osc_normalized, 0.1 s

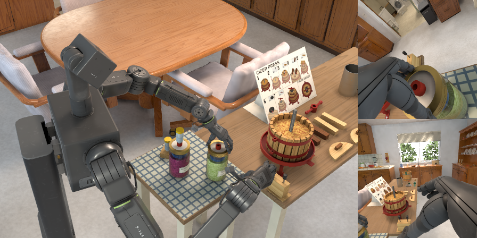R 522 -277 435, 24 75 -62, 96 -7 29, 81, tips 13 -10 103, 18 89 104, 3 90 105, -11 90 102, -24 88 86. L 613 109 170, 0 1 -100, -68 74 1, 81, tips 12 11 103, 17 -91 103, 3 -89 105, -11 -84 102, -23 -80 90. Base. Camera -104 -1075 1441, 32 71 -63, 92 -40 1

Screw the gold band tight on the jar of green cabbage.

[0.000, 0.000, 0.000, 0.000, 0.000, 0.000, -1.00, 0.000, 0.000, 0.000, 0.000, 0.000, 0.000, 0.000, 0.000, 0.000, 0.000, 0.000, 0.000, 0.000, 0.000, 0.000, 0.000, 0.000, 0.000, 0.001, 0.005, -0.262, -0.73, -0.007, 0.092, -0.014, -0.003, -0.058, -0.014, -0.003, -0.031, -0.004, -0.003, -0.019, -0.004, 0.004, 0.015, 0.007, 0.000, 0.000, 0.000]
